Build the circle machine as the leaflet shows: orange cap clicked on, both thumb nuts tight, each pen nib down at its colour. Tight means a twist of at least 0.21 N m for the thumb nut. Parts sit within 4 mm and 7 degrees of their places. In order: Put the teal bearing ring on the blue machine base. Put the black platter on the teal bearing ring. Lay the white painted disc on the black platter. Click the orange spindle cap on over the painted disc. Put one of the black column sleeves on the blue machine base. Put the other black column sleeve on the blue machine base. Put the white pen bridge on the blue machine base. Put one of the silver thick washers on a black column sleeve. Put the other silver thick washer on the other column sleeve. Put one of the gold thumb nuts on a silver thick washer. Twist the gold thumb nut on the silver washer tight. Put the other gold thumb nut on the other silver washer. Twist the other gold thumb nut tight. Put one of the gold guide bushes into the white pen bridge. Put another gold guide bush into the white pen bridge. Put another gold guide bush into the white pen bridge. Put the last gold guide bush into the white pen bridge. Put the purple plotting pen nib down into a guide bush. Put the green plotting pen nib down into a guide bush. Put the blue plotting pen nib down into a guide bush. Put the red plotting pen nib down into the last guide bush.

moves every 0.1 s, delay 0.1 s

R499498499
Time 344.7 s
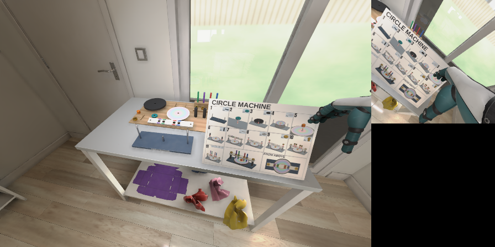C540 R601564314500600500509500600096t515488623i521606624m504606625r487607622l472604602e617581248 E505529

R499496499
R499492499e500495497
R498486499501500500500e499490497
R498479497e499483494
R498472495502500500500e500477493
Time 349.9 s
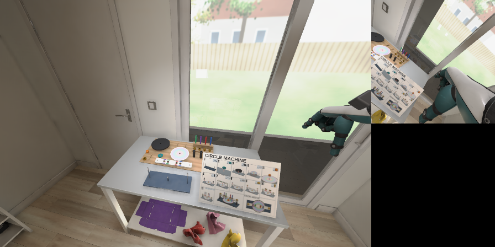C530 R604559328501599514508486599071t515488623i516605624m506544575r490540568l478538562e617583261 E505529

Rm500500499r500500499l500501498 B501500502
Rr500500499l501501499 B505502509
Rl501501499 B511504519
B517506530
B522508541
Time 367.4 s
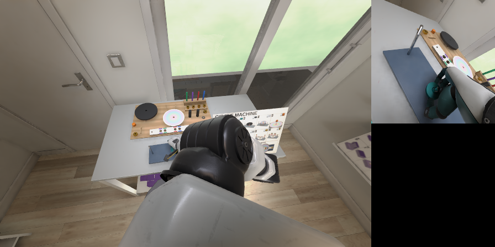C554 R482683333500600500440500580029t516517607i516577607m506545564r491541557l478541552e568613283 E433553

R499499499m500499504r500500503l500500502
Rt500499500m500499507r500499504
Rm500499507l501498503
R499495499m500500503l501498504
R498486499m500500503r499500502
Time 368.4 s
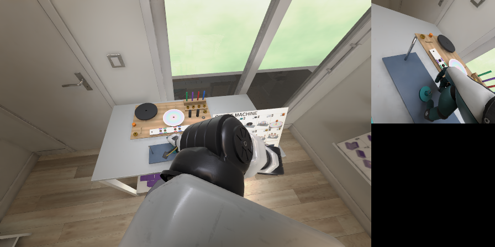C554 R482675333500600500440500580030t516515607i516578607m506543574r490540564l479539559e571609289 E433553

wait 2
Rt500500501i499501502
Rt501496508i498507510
Rt503487514i498517516
Rt498478515i500521514
Rt498478508i501515507
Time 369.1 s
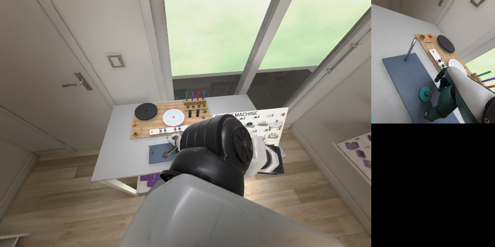C554 R482675333500600500440500580052t517503622i514596623m506543574r490540566l479539559e571609289 E433553

R499499499t499486501
Rt500494499i501504499
hold
Ri500503499
hold
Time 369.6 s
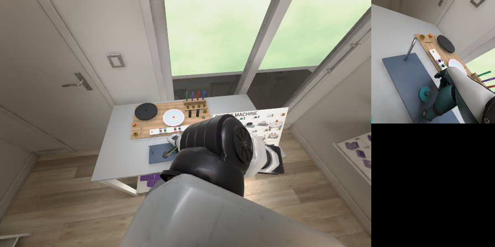C554 R482675333500600500440500580071t515488623i515605624m506543574r490540566l479539559e571609289 E433553

hold
R493488509500502501500t500506502i500498501
R486477520501504501500t500511503i500493502m500500498r500500498l500500499
R477473534501506501500t500505501i500499500m500500501r500500501l500500501
R472478542501507500500t500499500i500498501m500500501r500500501
R468486547501507500500l500500501
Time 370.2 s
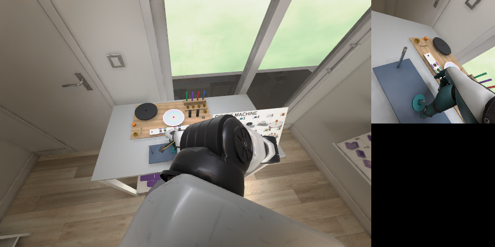C554 R475667345499600501446499584063t515495625i515602625m506543574r490540566l479539560e566606305 E433553

R466493548501506500500
R464500547501504500500
R464504547501503500500
R463506547501501500500
R463506548
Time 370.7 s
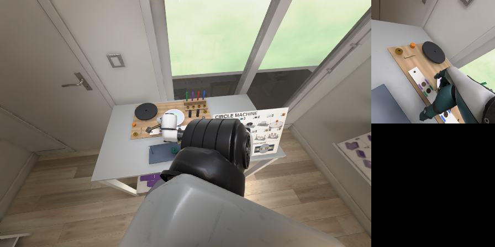C554 R459667368499600501451498587065t515492624i515601625m506543574r490540566l478539560e546616314 E433553

R462506548501498501500
R462505548502496501500
R463503546502495501500
R463500546502494500500
R464498544501494500500
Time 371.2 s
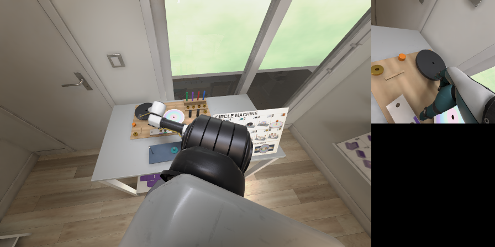C554 R441669391498600502446497584065t515492624i515601625m506543574r490540566l478539560e520620319 E433553

R467497539501494500500
R478501526501495501500
R488506514
R497506504
R500502500
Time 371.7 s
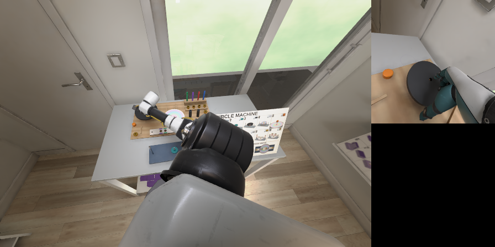C554 R432671403497600502441497581065t515492624i515601625m506543574r490540566l478539560e503616323 E433553

R501500498
hold
hold
hold
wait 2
R502497498
